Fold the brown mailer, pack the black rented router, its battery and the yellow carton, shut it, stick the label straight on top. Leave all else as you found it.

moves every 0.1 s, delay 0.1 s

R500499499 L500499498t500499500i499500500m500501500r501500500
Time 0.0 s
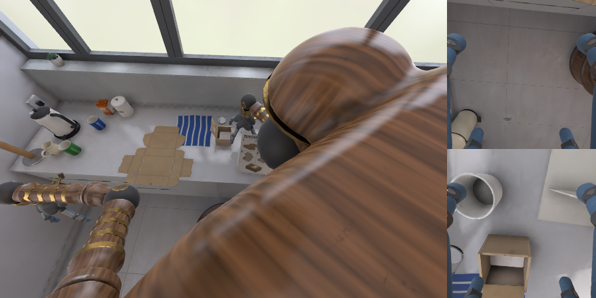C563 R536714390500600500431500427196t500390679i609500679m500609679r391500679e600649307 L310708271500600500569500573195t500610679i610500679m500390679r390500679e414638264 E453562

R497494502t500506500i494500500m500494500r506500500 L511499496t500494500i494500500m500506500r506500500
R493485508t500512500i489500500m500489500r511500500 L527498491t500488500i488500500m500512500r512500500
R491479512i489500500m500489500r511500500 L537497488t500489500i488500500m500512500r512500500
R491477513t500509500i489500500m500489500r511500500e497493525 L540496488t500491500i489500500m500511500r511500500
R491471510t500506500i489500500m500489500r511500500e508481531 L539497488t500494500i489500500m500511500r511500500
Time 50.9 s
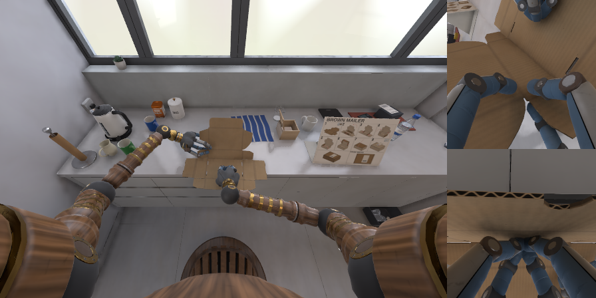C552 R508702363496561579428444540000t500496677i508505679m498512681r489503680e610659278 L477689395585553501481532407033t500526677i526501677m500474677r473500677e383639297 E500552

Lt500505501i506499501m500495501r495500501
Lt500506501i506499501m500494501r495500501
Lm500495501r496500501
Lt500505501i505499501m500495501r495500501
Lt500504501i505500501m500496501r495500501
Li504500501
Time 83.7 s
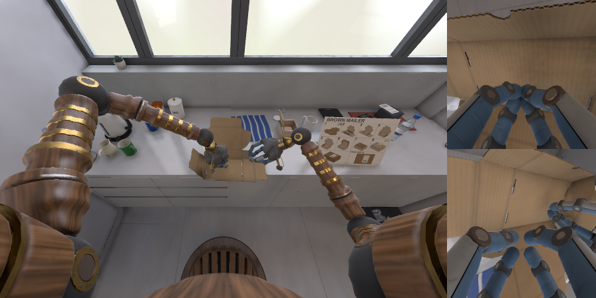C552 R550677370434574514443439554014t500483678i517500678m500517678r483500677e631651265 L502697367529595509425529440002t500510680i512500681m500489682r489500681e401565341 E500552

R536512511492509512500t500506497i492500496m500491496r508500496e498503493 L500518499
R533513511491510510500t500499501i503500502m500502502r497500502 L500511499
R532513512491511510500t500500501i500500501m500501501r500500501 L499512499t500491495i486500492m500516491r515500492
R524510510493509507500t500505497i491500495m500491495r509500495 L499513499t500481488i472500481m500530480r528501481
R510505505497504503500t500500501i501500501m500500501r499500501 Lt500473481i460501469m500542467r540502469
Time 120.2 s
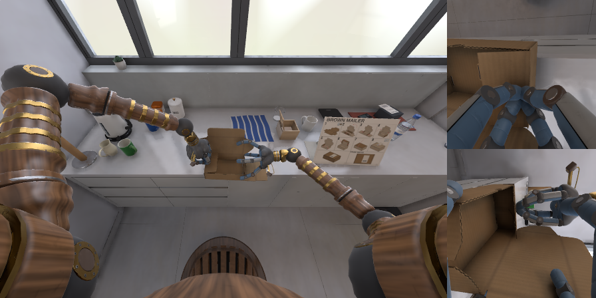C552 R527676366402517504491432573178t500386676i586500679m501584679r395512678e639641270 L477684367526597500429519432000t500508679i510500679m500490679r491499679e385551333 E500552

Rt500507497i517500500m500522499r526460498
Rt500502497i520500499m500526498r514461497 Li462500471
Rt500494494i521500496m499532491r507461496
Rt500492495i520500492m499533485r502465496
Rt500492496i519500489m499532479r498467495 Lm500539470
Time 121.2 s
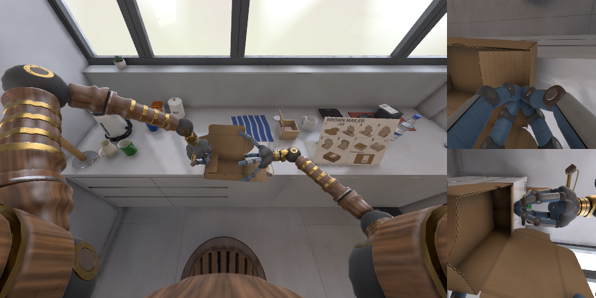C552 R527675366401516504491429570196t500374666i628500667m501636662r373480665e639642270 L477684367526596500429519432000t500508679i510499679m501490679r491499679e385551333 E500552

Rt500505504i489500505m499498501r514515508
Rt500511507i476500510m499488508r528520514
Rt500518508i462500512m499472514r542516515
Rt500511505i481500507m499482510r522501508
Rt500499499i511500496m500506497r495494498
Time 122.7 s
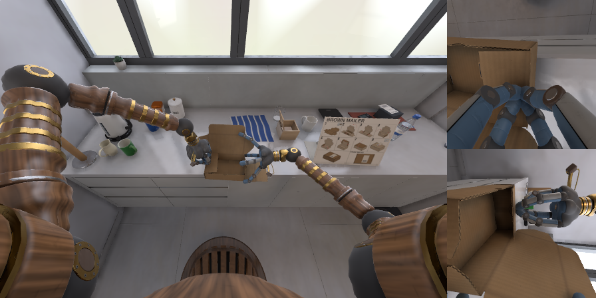C552 R527675366402517504490431572196t500364659i637500662m500638662r363498662e639641271 L477684367526597500429519432000t500508679i510499679m501490679r491499679e385551333 E500552

hold
R502502498r499501499
R504503497
R507501497
R512499498i499500501m500501500r501501501
R523497497t500503503i494500504m500495504r506501504
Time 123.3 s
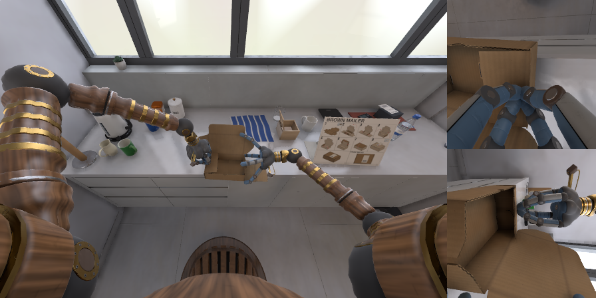C552 R530676365402517504491431572196t500364659i637500662m499639661r364499663e640641269 L477684367526597500429519432000t500508679i510499679m501490679r491499679e385551333 E500552

R532497497t500508505i487500508m500487508r513500508e511492492
R534497496t500515508i475500512m500475513r525500512e512491492
R534496496t500515507i476500511m500475511r524500511e510492492
R534496495t500498501i505500496m500504497r494500496e508493492
R530497496i515500492m500513492r484500491e507494494
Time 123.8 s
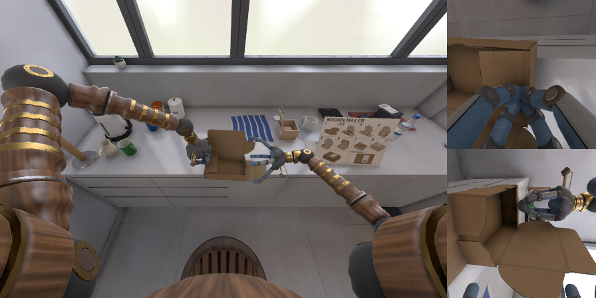C552 R547674363402517504491431572196t500379667i613500674m500614674r388500675e646637262 L477684367526597500429519432000t500508679i510499679m501490679r491499679e385551333 E500552

R516498498i517500491m500516491
hold
hold
hold
hold
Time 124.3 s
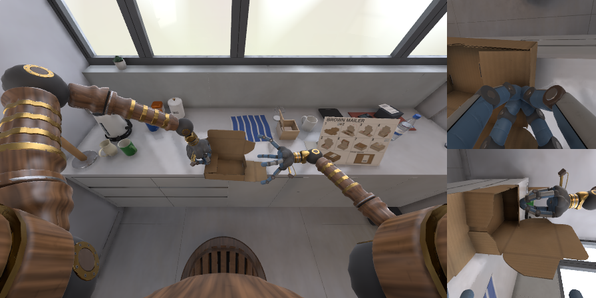C552 R553674362402517504491432572196t500369665i630500665m500631665r369500665e647636261 L477684367526597500429519432000t500508679i510499679m501490679r491499679e385551333 E500552

R501498499500500499500t500503502i499500500m500499501r501500501
R503496498500500498500t500504502i497500501m500496502r504500502
R503495498500500497500t500511506i485500507m500485508r515500508
R503495498500500497500t500504503i496500503m500496503r504500503
R503495498500500497500i496500504m500496503r504500503
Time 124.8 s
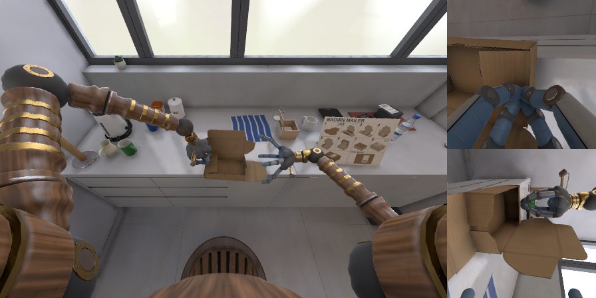C552 R554672362402521504488432572196t500377669i621500670m500622670r379500670e649634261 L477684367526597500429519432000t500508679i510499679m501490679r491499679e385551333 E500552

R503495498500500498500t500499501m500500502r500500502
R503495498500500498500t500501502i498500503m500497503r503500503
R503495498500500497500t500503503i496500503m500496503r504500503
R503495498500500497500t500505504i495500504m500494504r505500504
R503495498500500498500t500506504i493500504m500494504r506500504
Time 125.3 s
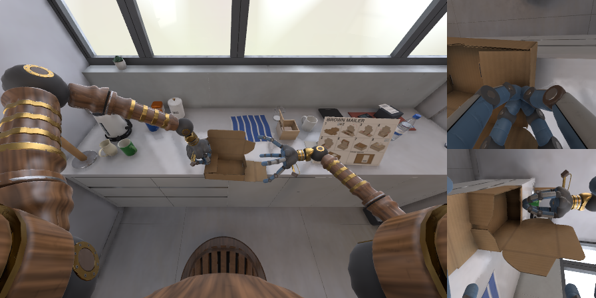C552 R556670361403525504485433572196t500378672i621500672m500621673r380500673e652630260 L477684367526597500429519432000t500508679i510499679m501490679r491499679e385551333 E500552

R502495498500500498500t500505503i494500503m500494503r506500503
R503495498500500497500t500505503i493500504m500494504r507500504
R503495498m500495503
R502495498501500498500t500503502i496500503m500495503r505500503
R502495498501500497500t500504502i495500502m500495502r504500502e506490501
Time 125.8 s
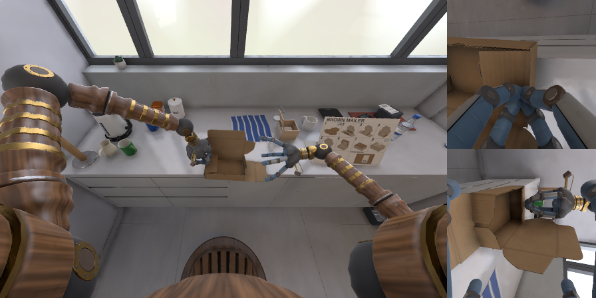C552 R558667360404529504483433572196t500385676i613500677m500612678r388500678e655627259 L477684367526597500429519432000t500508679i510499679m501490679r491499679e385551333 E500552

R503495498500500497500t500504502i494500501m500494501r506500501
R503495498500500498500t500505502
R502496498500500498500t500505501i495500500m500496500r504500500
R502496498500500497500i496500500m500497500r503500500
R502495498500500497500t500506500i495500500m500496500r504500500
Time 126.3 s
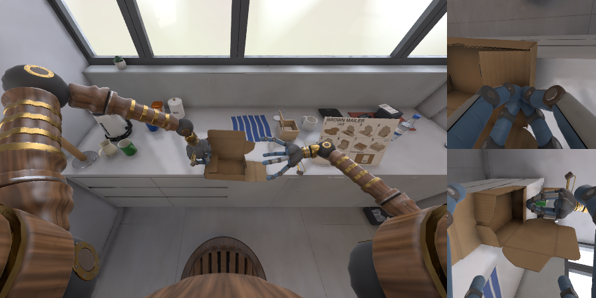C552 R560665359406534504479434572193t500392679i605500679m500605679r395500679e658622259 L477684367526597500429519432000t500508679i510499679m501490679r491499679e385551333 E500552

R502495498500500498500t500504500i496500500
R502496498500500498500t500504500i496500500m500497500r503500500
R502496498500500497500t500503500i496500500m500497500r503500500
R501495499t500503500i496500500m500497500r503500500
R500495499500500498500t500504499i496500499m500497499r503500499
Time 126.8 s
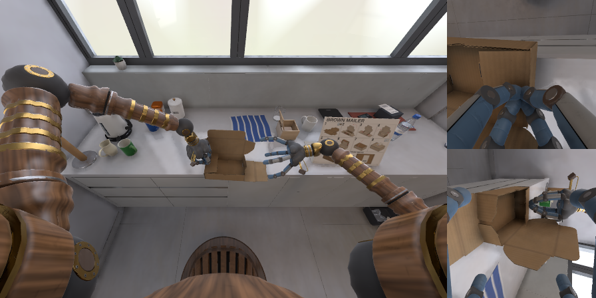C552 R561663359408539504476435572180t500399679i597500679m500599680r401500680e660618258 L477684367526597500429519432000t500508679i510499679m501490679r491499679e385551333 E500552

R500496498500500498500t500506499i496500499m500497499r503500499
R500496498500500498500t500504500i496500500m500497500r503500500
R500496499500500497500t500505500i495500500m500495500r505500500
R499496499500500497500m500495500r505500500
R498497499500500498500t500505500i495500500e504491503
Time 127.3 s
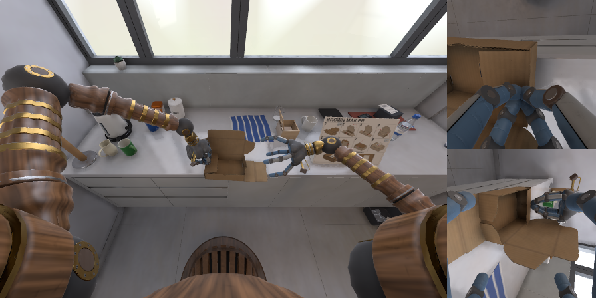C552 R562661358410543504473436572169t500406679i591500679m500594679r406500679e662614259 L477684367526597500429519432000t500508679i510499679m501490679r491499679e385551333 E500552

R498497499500500498500i496500500m500496500r505500500
R498497499500500498500t500505500i494500500m500495500r505500500
R497497499500500498500t500505500m500495500r505500500
R497497499500500498500t500505500i494500500m500495500r505500500
R496497500500500498500t500504500m500495500r505500500
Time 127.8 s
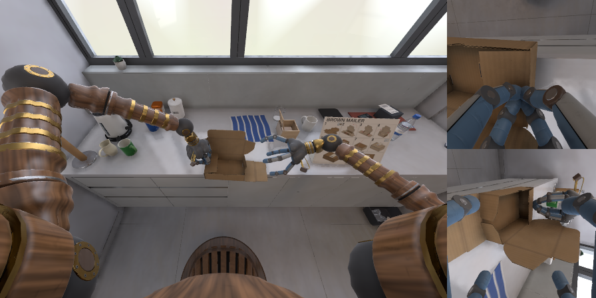C552 R561660358412547504471437572154t500414679i584500679m500587679r414500679e663610260 L477684367526597500429519432000t500508679i510499679m501490679r491499679e385551333 E500552

R495498500500500498500t500504500i494500500m500495500r505500500
R494498499500500498500t500507500m500495500r505500500
R494498499500500498500t500505500i494500500m500495500r505500500
R493498500500500498500t500507500m500495500r505500500
R492499501500501498500t500503500i494500500m500495500r505500500
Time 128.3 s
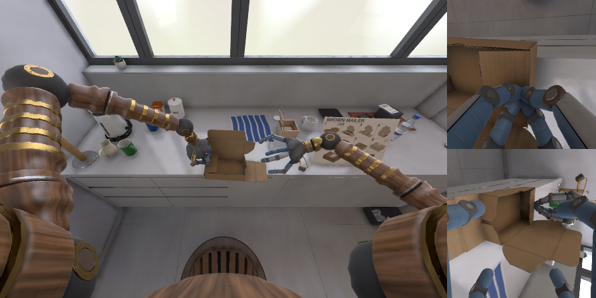C552 R558659358413550504469439572140t500421679i577500679m500580679r420500679e664608262 L477684367526597500429519432000t500508679i510499679m501490679r491499679e385551333 E500552

R491500501t500506500m500495500r505500500
R491499501500500499500t500503500i495500500m500495500r505500500
R490499501500500498500i496500500m500495500r505500500
R489500501500500498500t500504500i495500500m500495500r505500500e500493511
R489500501500500498500t500504500i496500500m500495500r505500500
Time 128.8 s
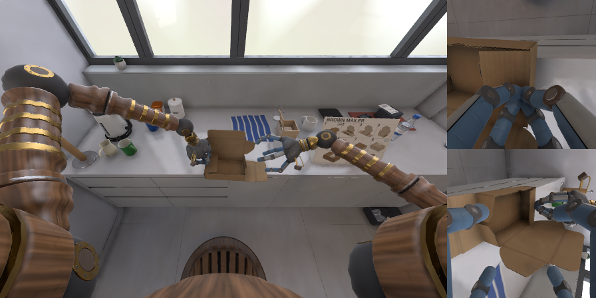C552 R554659358415552505467440573128t500426679i571500679m500573679r427500679e664605266 L477684367526597500429519432000t500508679i510499679m501490679r491499679e385551333 E500552

R489500501t500505500i495500500m500495500r505500500
R489500501500500499500t500505500i495500500m500495500r505500500
R489500501500500498500t500505500i495500500m500495500r505500500
R489500501t500505500i495500500m500495500r505500500
R489500501500500499500t500505500i495500500m500495500r505500500
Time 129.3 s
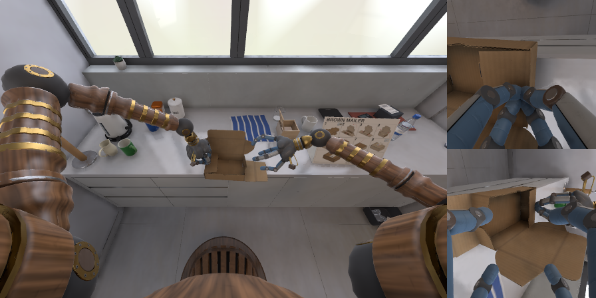C552 R548659359417555505465441573113t500434679i564500679m500566679r434500679e663604271 L477684367526597500429519432000t500508679i510499679m501490679r491499679e385551333 E500552

R489500501500500499500t500505500i495500500m500495500r505500500
R489500501500500498500t500505500i495500500m500495500r505500500e499492512
R489500501500500498500t500505500i495500500m500495500r505500500
R489500501500500498500t500505500i495500500m500495500r505500500
R489500501t500505500i495500500m500495500r505500500
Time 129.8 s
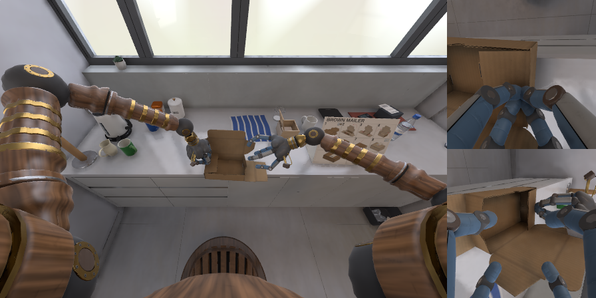C552 R542660360418557504463442573099t500441679i557500679m500560679r441500679e662601276 L477684367526597500429519432000t500508679i510499679m501490679r491499679e385551333 E500552

R489500500500500499500t500505500i495500500m500495500r505500500
R489500501500500498500t500505500i495500500m500495500r505500500
R490500501t500504500i495500500m500495500r505500500
R489500501500500499500t500504500i496500500m500495500r505500500
R490500501500500498500t500504500i497500500m500495500r505500500e497493512
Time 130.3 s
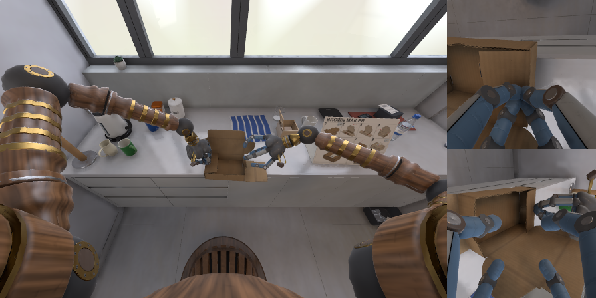C552 R537660361420559504462443573084t500449679i550500679m500552679r448500679e661599281 L477684367526597500429519432000t500508679i510499679m501490679r491499679e385551333 E500552

R494499501i496500499m500495499r505500499e498494509
Rt500511497i484500495m500484495r516500495e499498504
Rt500502499i497500499m500496499r504500499
Rt500509498i488500497m500487497r513500497
R499500499t500498502i505500503m500504503r496500503
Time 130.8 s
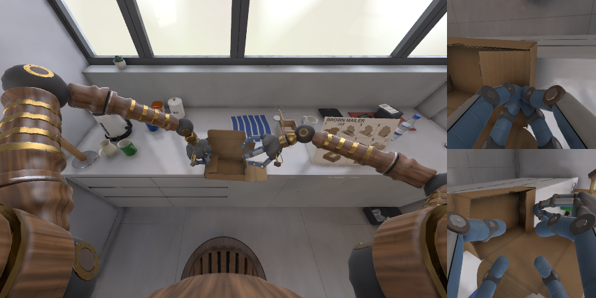C552 R535660361421561504461444573065t500457677i540500676m500541676r459500676e661597283 L477684367526597500429519432000t500508679i510499679m501490679r491499679e385551333 E500552

R495500500t500500501i500500501m500499501r501500501
R490500501500500499500t500497502i504500503m500504503r496500503
R489500501500500498500t500502500i498500500m500497500r503500500
R489501501t500508497i489500496m500488496r512500496
R489501501500500499500t500504500i498500500m500498500r502500500
